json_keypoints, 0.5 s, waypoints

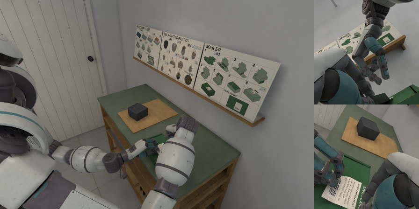R 680 -147 133, -1 0 -100, 30 96 -1, 0, tips 22 46 153, 25 70 155, 9 55 93. L 598 -100 102, 86 -8 -50, -50 4 -87, 0, tips 22 -47 153, 30 -63 155, 6 -66 154. Base. Camera 220 -685 866, 47 69 -55, 83 -56 -1
{"right": {"points": [680.7, -146.3, 252.5, 676.7, -156.5, 132.6, 682.7, -137.4, 132.5], "thumb": [21.7, 45.7, 153.1], "index": [24.6, 70.2, 154.8], "middle": [8.7, 54.6, 92.9]}, "left": {"points": [494.9, -90.4, 161.9, 593.5, -100.0, 93.5, 603.4, -100.9, 110.9], "thumb": [21.7, -47.4, 152.7], "index": [29.9, -63.0, 154.5], "middle": [6.3, -65.9, 153.6]}, "base": [0.0, 0.0, 0.000]}

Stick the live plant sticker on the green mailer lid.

{"right": {"points": [682.3, -113.9, 210.0, 679.3, -123.9, 90.1, 685.3, -104.9, 90.0], "thumb": [21.7, 46.5, 152.6], "index": [24.4, 70.7, 155.0], "middle": [7.9, 54.6, 93.0]}, "left": {"points": [494.6, -90.8, 162.1, 593.2, -100.5, 93.6, 603.2, -101.4, 111.1], "thumb": [22.6, -53.6, 150.9], "index": [29.6, -59.5, 153.3], "middle": [6.5, -63.2, 152.5]}}
